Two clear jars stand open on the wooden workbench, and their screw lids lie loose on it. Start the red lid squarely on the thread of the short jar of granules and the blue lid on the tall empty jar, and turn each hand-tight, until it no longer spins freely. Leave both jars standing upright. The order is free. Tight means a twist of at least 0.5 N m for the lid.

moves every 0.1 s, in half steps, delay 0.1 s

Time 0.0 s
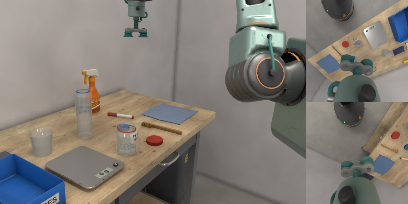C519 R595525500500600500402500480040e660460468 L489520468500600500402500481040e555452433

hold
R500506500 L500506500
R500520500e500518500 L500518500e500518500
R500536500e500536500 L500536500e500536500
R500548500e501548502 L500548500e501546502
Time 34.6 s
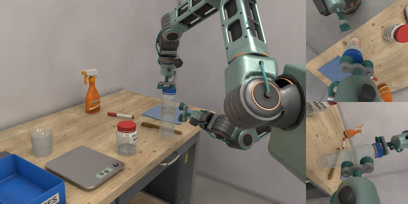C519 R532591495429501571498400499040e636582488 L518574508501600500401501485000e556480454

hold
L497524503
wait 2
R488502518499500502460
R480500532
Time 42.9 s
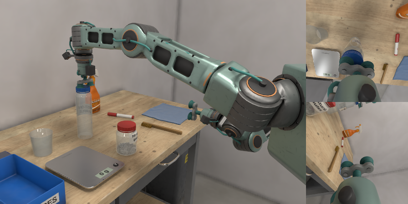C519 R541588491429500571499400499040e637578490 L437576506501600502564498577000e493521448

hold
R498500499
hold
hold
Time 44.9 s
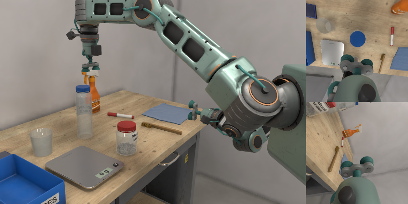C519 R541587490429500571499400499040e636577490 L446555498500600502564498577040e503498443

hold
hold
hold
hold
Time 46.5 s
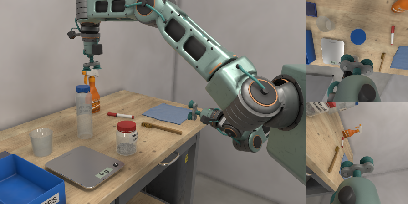C519 R541587490429500571499400500040e636577490 L446554498501600501564499577040e503498443

hold
hold
hold
hold
hold
hold
hold
hold
hold
hold
hold
L500500500
done
